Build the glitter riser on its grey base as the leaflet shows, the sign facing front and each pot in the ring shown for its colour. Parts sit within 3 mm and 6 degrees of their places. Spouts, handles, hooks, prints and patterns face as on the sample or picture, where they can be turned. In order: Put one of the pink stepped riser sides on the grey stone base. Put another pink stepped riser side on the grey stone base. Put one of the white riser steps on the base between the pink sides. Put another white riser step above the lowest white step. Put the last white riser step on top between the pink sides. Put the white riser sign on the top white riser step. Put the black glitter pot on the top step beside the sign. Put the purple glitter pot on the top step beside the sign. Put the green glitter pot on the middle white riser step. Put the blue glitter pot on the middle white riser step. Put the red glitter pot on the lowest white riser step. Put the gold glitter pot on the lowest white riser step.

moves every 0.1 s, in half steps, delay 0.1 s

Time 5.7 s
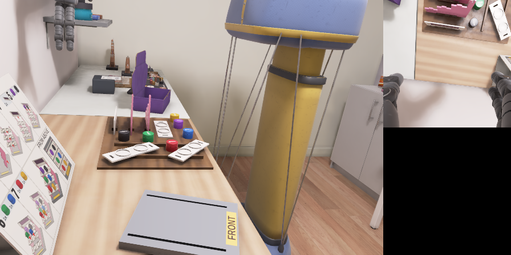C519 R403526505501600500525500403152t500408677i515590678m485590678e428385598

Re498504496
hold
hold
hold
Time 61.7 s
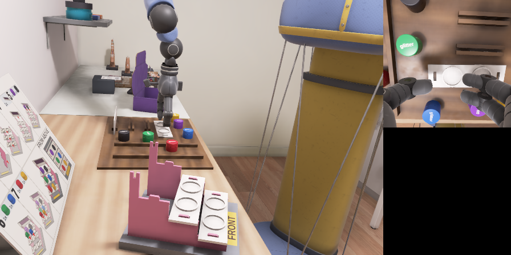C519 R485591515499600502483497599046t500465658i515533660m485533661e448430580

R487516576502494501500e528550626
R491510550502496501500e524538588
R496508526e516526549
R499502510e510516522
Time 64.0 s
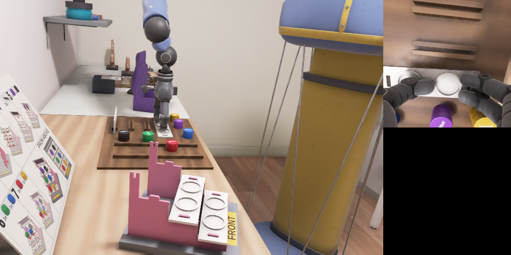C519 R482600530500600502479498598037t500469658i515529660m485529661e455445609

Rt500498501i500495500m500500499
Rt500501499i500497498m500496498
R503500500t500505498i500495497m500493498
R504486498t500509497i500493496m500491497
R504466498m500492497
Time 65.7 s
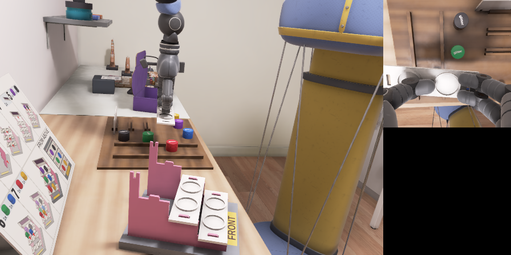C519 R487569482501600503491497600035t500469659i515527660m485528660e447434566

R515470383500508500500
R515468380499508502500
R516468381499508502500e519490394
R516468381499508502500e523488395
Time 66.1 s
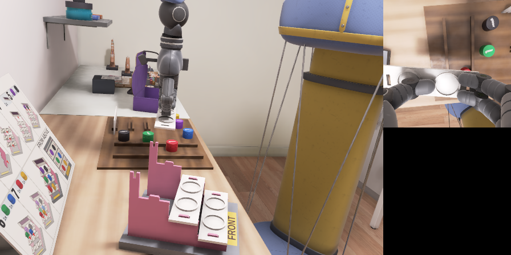C519 R489563456500600503497497600035t500469659i515527660m485528660e449432542

R514468381499510502500e526492401
R514468381499510502500e530492399
R515468380500508500500
R518470380500508500500
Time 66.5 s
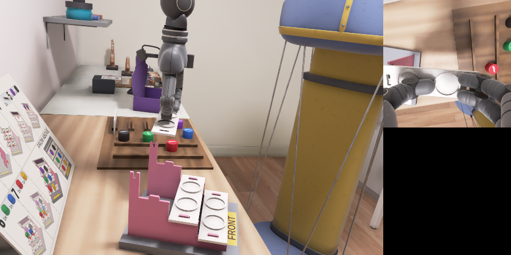C519 R492557431500600503504497600035t500469659i515527660m485528660e455429520

R518478380497508500500
R515492386499508502500t500511495i500494498e553472395
R512520404499506502500
R510542421497504503500
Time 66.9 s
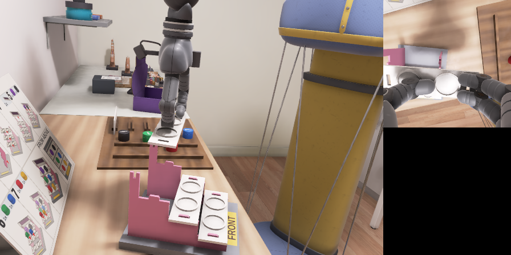C519 R495554405501600504510496599035t500469659i515527660m485528660e465427498

R507568456499504502500
R503570476
R502558494
R503536500
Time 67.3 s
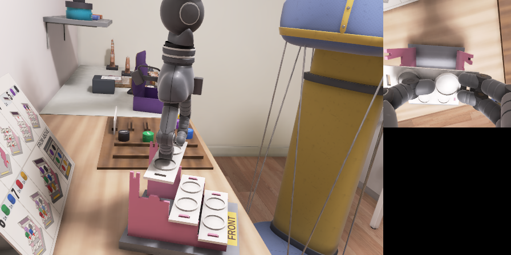C519 R496566393500600504512496599035t500469659i515527660m485528661e473433486

R504516501
R503506500
hold
hold
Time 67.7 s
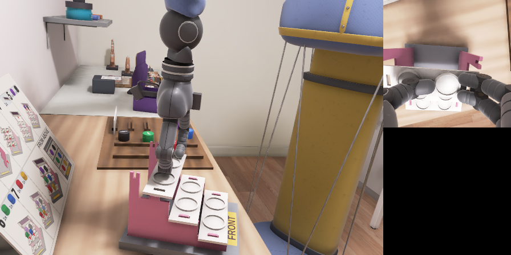C519 R496571393500600503512497599035t500470659i515527660m485528661e474437485

hold
R495500503495500496500
R488504505494500492500
R489506506495500493500
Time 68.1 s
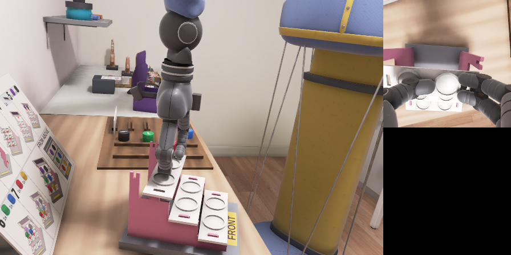C519 R495572393501600502512498599035t500470659i515527660m485528661e473437486

R499508502
R504508498
R504506498
R503506500
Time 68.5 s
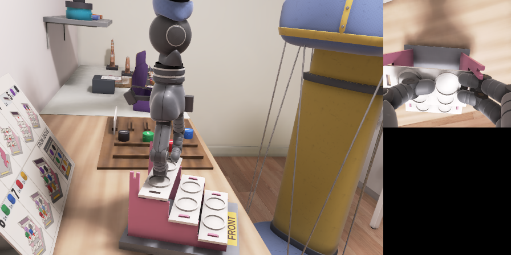C519 R494574393504600500512500599035t500470659i515527660m485528661e471439489

R502506501
R503510503
R503512503
hold
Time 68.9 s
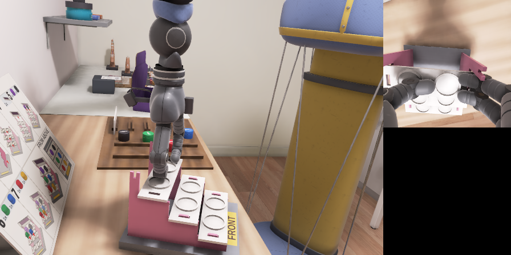C519 R494574393504600500512500599035t500470658i515527660m485528661e471440489

hold
R503504500
R502498501
R503494503
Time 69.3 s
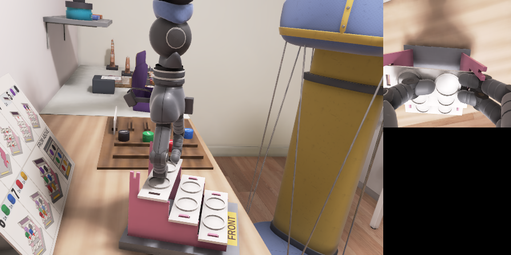C519 R494574393504600500512500599035t500470658i515527660m485528661e471440489

R503490503i500494499m500490495
R504490501
hold
hold
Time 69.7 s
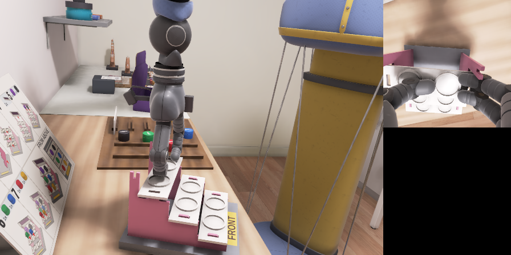C519 R494573393504600500512500599035t500470658i515527661m485528661e471439489

hold
hold
hold
R503498500498498506500
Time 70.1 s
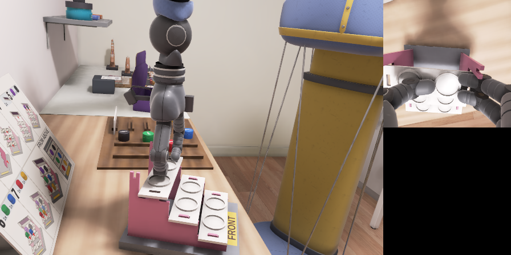C519 R494573393504600500512500599035t500470658i515527661m485528661e471439489

R503498500496498510500
R503502500498498509500
R503504500e506502490
R503506500e505502494
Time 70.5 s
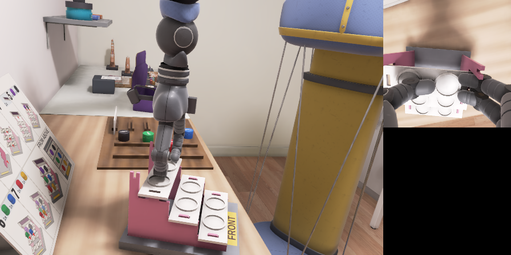C519 R494574393499600498511502599035t500470658i515527661m485528660e471439489

R503508500
R503510503503500500500
R503508503504500498500
R503508500
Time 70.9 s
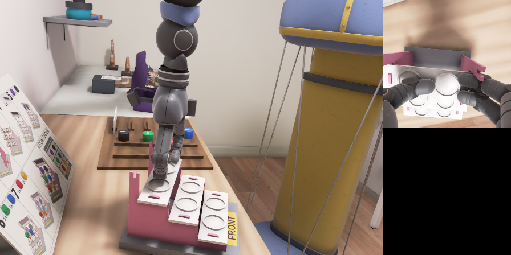C519 R494575393499600500510500599035t500469659i515526660m485528659e472438487

hold
hold
hold
R503500503
R503492503t500511494i500495500m500491498
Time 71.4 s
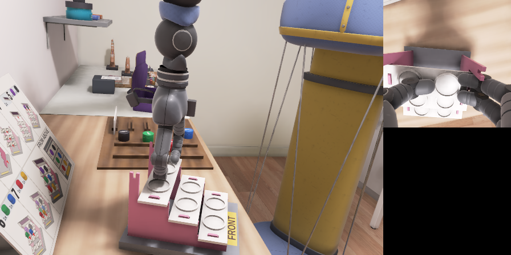C519 R494575393500600501510499599035t500469659i515526660m485528659e473439486

R502484501
R503480500
hold
R503492503
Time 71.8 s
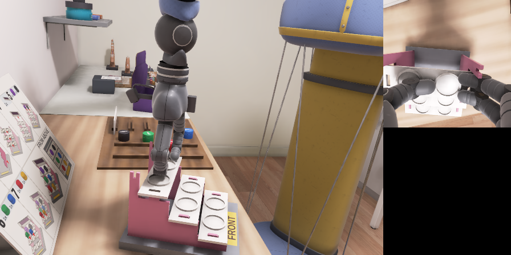C519 R494573393500600500511500599035t500470658i515527661m485529661e472437487

hold
hold
hold
R503498503500500503500
R502500504
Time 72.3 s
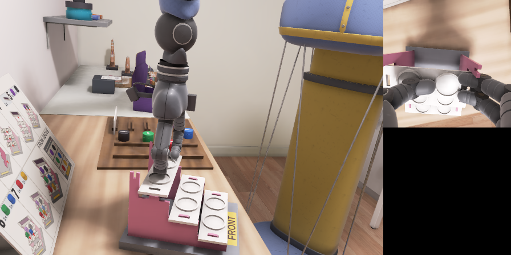C519 R493572393500600500511500599035t500470658i515527661m485529661e472437488

R503504503
R503506500
R503506500
R503506500
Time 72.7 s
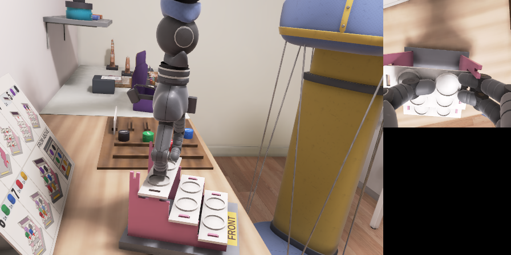C519 R493574394499600500511500599035t500470658i515527661m485529661e472437487

R503508500
R503508500
R502510501503500500500
hold
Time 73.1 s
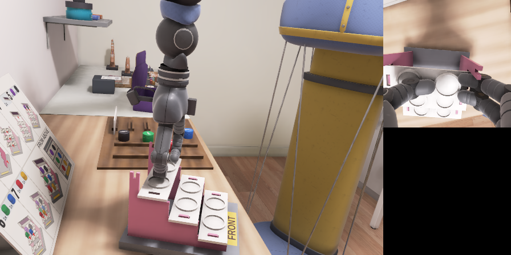C519 R493574394499600501510499599035t500470658i515527661m485528660e473438487

hold
hold
R503502503
R503496503
R503492503
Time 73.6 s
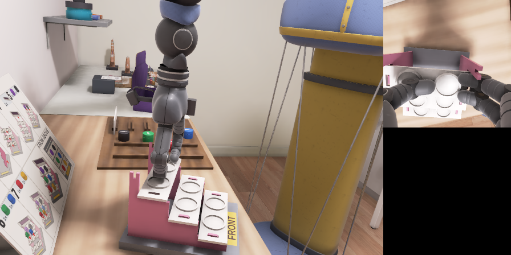C519 R493574394499600502510499599035t500470658i515527661m485528661e473438486

R504488501
R504488501
Ri500493498m500489496
hold
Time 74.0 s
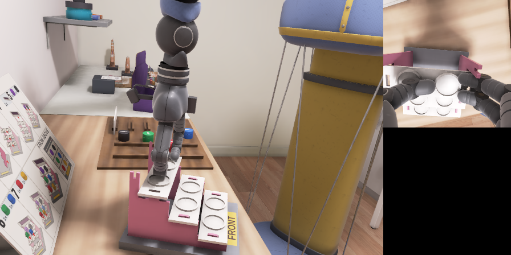C519 R493573394499600502511498599035t500470658i515527661m485528661e473437487

hold
R503498497
R504500495
R503502497500498500500
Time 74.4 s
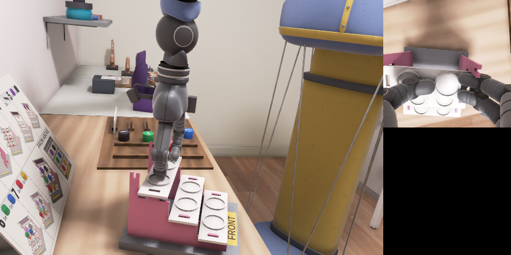C519 R493573393499600502510498599035t500470658i515527661m485528661e473437486

R503506500
R504508501
R504508501
R503506500
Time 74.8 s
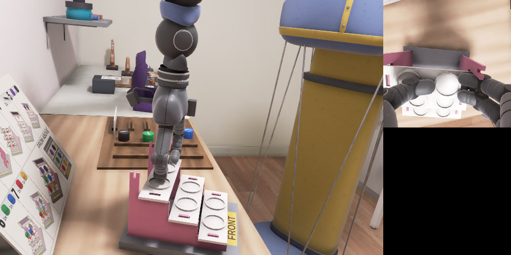C519 R494575393499600502510498600035t500470658i515527661m485528661e473438486

R503504500
hold
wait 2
Rt500505498i500497499m500495498
R503498500t500499500i500499500m500499500
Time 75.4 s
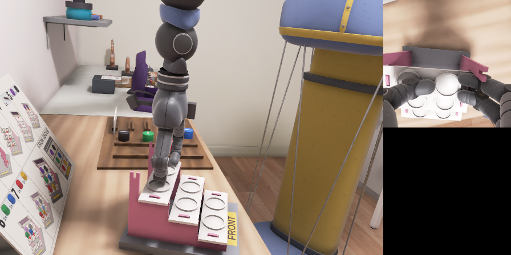C519 R494576393499600502510498600035t500470658i515527661m485528661e473439486

Rt500498500i500502500m500502500
Rt500497500i500503500m500503500
Rt500497500i500504500m500504500
Rt500497500
hold
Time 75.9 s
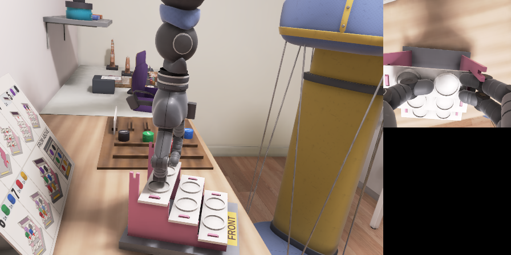C519 R494576393499600502510498600040t500467658i515529661m485531661e473439486

Rt500498500
R503492500
R503480500
R503464500t500501501i500502500
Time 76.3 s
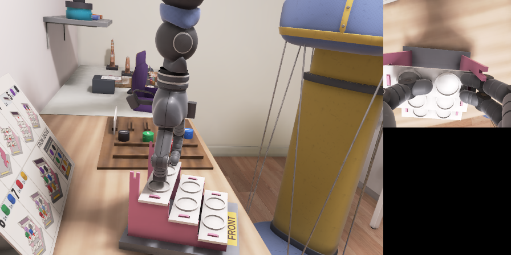C519 R494575393499600502510498600043t500465658i515530661m485532661e473439486

R504448501i500501499m500499499
R502438501t500502500
R502438501t500502500
R503450500
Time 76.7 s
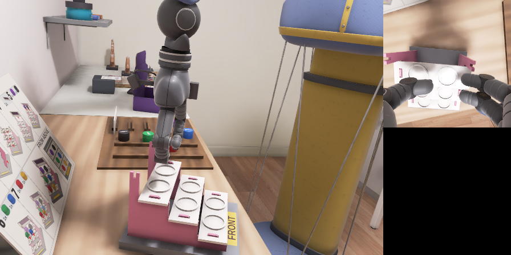C519 R493565393499600501510499600042t500467658i515531661m485531660e472433487

R504464498
R504478498
hold
hold
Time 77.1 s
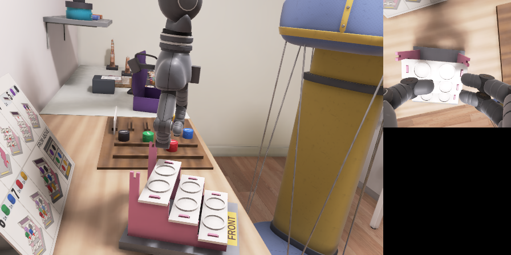C519 R494558393499600502510498600041t500468658i515531661m485531660e471429488

hold
Rt500498503i500502502m500502503
Rt500487512i500515512m500515512
Rt500465520i500536519m500536519
Rt500449516i500546516m500546516
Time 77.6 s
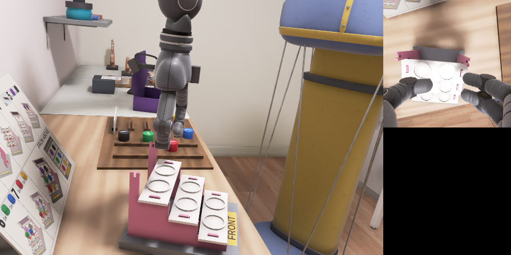C519 R494558393499600502510498600056t500461666i515539668m485539668e471429488

Rt500456507i500540507m500540507
Rt500475499
Rt500488497i500513498m500514498
hold
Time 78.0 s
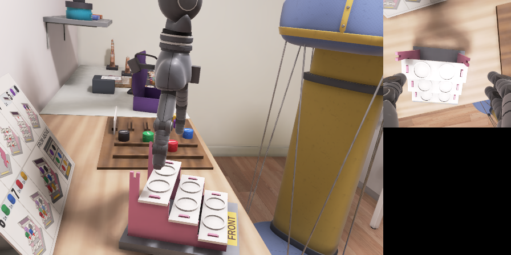C519 R494558393499600502510498600150t500412678i515585679m485585679e471429488

Rt500497499i500504499m500504499
hold
R502490504500502500500t500509500i500492500m500491500
R499476510500504500500t500513500i500488500m500488500
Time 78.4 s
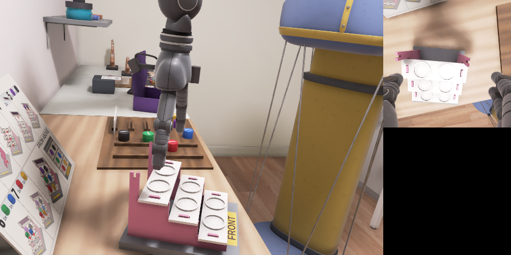C519 R494558393499600502510498600152t500408676i515590678m485590678e471429488

R490470526500508500500t500512500i500489500m500489500e483482522
R481474549500514500500t500509499i500490499m500489499
R473486567500518500500t500507500i500490500m500489500
R471498573500520500500t500506500i500489500m500489500
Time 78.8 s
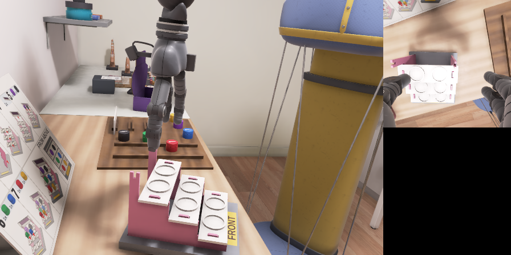C519 R490554401499600502518498598129t500423677i515575678m485574678e467425494

R471508573501522498500t500506500i500489500m500488500
R472512571501522498500t500507500i500489500m500488500
R472514571501520498500t500507500i500489500m500489500
R472512571500520500500t500508500i500489500m500488500e472512566
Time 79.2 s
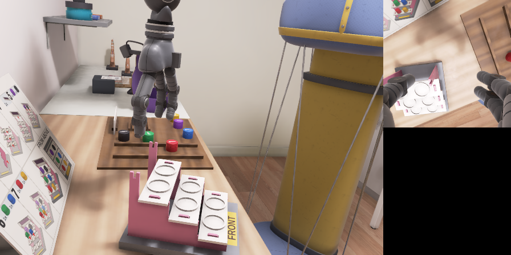C519 R484556416500600502533498594107t500431677i515562678m485560678e459427509

R472512571500522500500t500508500i500489500m500488500e474508565
R472512571500522500500t500509500i500489500m500488500
R472512571501520498500t500509500i500488500m500488500
R471514573501520498500t500509500i500488500m500488500
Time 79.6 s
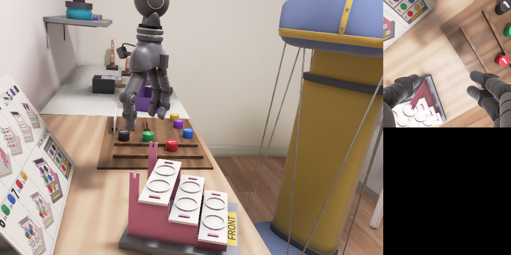C519 R477559432500600501547499588085t500441677i515549678m485547678e454429524

R472514571501520498500t500509500i500488500m500488500
R471514573501522498500t500511500i500488500m500488500
R471514573501522498500t500512500i500487500m500488500e487510569
R472514571500520500500t500512500i500487500m500488500e490508566
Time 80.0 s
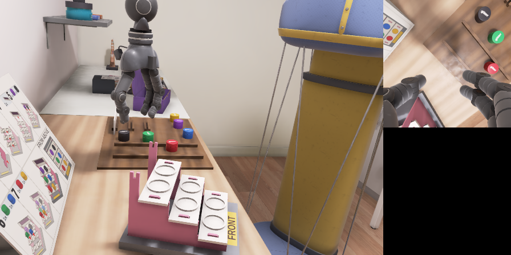C519 R470563447502600502560497580059t500452677i515535678m485533678e450431540

R472512571500520500500t500512500i500487500m500488500e492510567
R472514571500522500500t500512500i500488500m500493500e493512568
R471514573500522500500t500512500i500494500m500494500
R471512573501520498500t500512500i500496500m500496500
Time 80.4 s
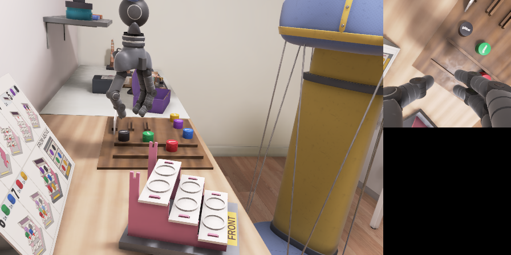C519 R464566462502600501572497569032t500467677i515520679m485521678e448433555

R472514574501520498500t500512500
R473512570503520500500t500503499i500496499m500496499
R472512571503522500500t500503500i500499500m500499500
R471512570500522500500t500503499i500497499m500497499
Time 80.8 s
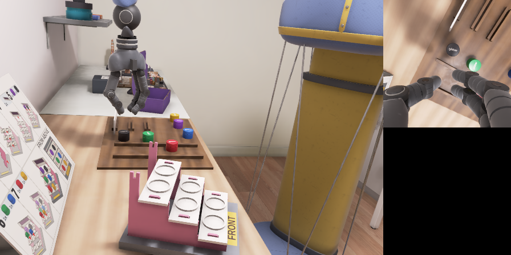C519 R457569478503600502582496558017t500477676i515517678m485517678e447435570

R472514571500520500500t500509498i500495498m500495498e506504566
R471514573500520500500t500501500i500500499m500500499e507500562
R471512570503520500500t500501501i500502501m500502501
R471514573503522500500t500498501
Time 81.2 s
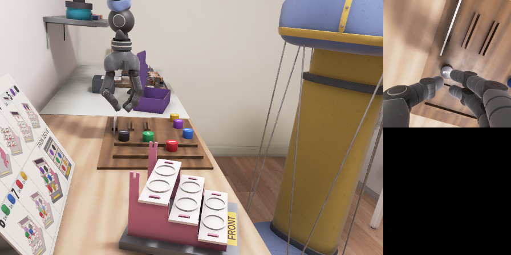C519 R450573493504600502590496544010t500482676i515515677m485515677e449435585

R472514571500522500500i500502501m500502501
R471514573500520500500
R472512571501520498500
R473514567503520500500
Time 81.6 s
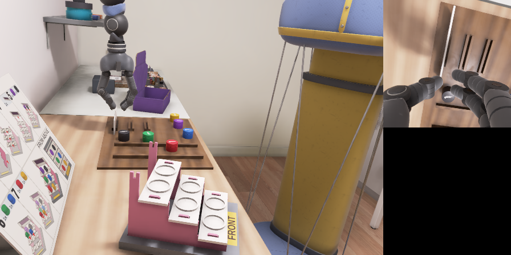C519 R444576509505600502595495530014t500481676i515517678m485517678e451436599

R478514558502518501500
R486510541500512500500e507498525
R491504522500506500500e504498511
hold
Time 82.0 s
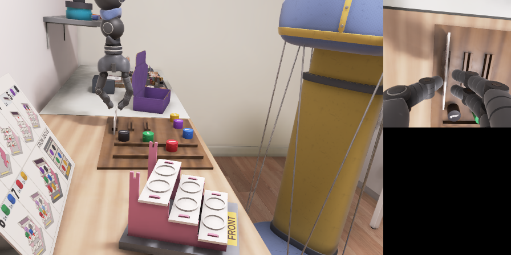C519 R439580520506600502598494519014t500481676i515517678m485517678e454437608

hold
hold
hold
R504510501
R506522500
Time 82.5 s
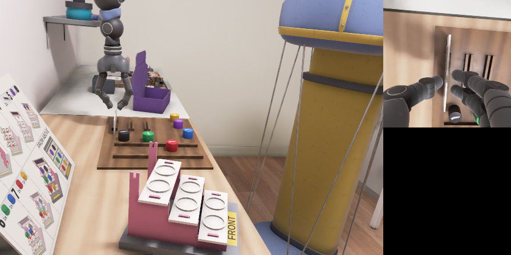C519 R439580520506600502598494518014t500481676i515517678m485517678e454437608

R504530498
R501532498
R503530500
R503520500t500504500i500495500m500496500
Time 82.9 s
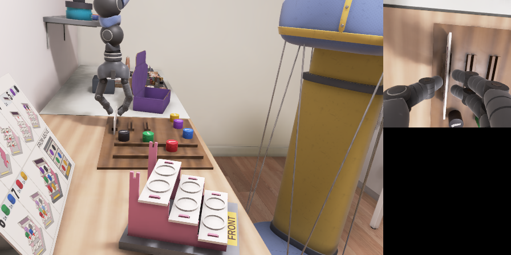C519 R439586520506600502598494519014t500481676i515517678m485517678e453440606

R503510503m500495500
Rt500504500i500495500
R503498500t500504500i500494500m500495500
Rt500504500i500495500m500495500
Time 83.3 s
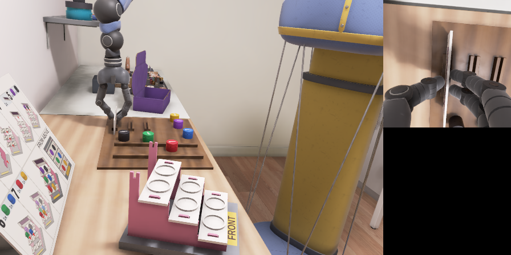C519 R439590520506600502598494518006t500484676i515513678m485513678e453442605

Rt500504500i500494500m500495500
Rt500503499i500496499m500497499
R502494501t500513494i500489495m500491496
R502480501t500522489i500483491m500484492
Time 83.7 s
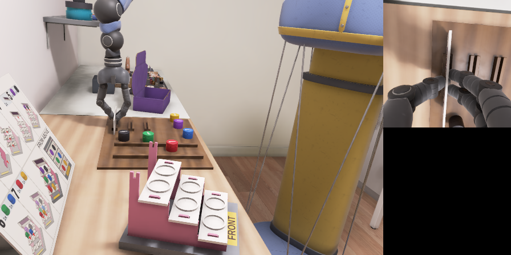C519 R439590520506600502598494518001t500487677i515510679m485510679e453442605

R504464495500498500500t500524487i500481490m500482491
R510444477500486500500t500525487i500480490m500481491
R520434453499472502500t500524487e490474472
R529436422499454502500e484472449
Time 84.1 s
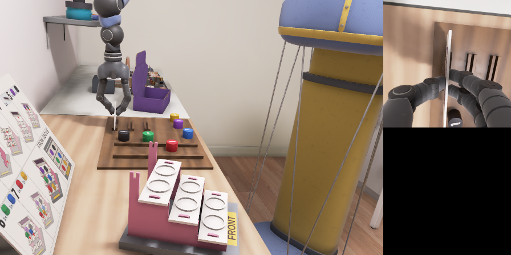C519 R440583518506600502597494522000t500489676i515509678m485509678e453439606

R536448401499440502500e479480421
R539458388499432502500e478484404
R541466387497432500500e482486405
R541466390497432500500e487486403
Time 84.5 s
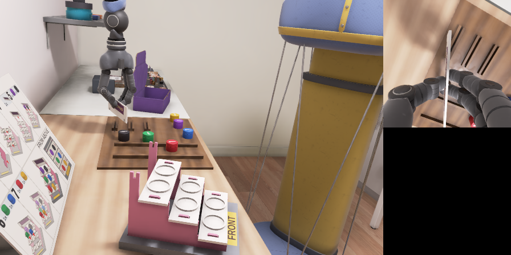C519 R446573499503600502581496559000t500489676i515509678m485509678e449434591

R541466390499432502500e489486394
R541470390499432502500e494484391
R541468390499432502500e497482394
R539464388497432503500e501476392
